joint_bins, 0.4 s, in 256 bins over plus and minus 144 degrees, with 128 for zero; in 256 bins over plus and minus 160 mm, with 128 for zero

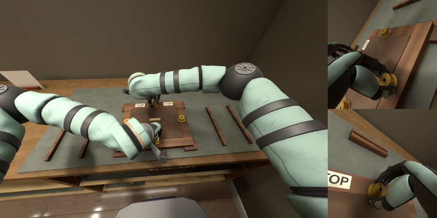R joints 107 26 -91 81 99 -107 147, 584 -1 55, 0 0 -100, 85 -53 0, 33, tips 13 17 104, 20 61 105, 5 63 105. L joints 96 42 -81 135 78 -100 123, 385 -2 55, -1 1 -100, -91 42 1, 21, tips 13 -22 104, 20 -56 106, 5 -55 106. Torso joints 185. Base. Camera 185 -7 461, 66 -8 -75, -9 -100 2

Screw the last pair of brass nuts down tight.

119 139 136 138 111 153 82 107 128 128 128 128 128 128 128 127 128 122 136 133 120 140 161 54 18 128 126 128 128 129 128 128 129 128 128 128 128 128
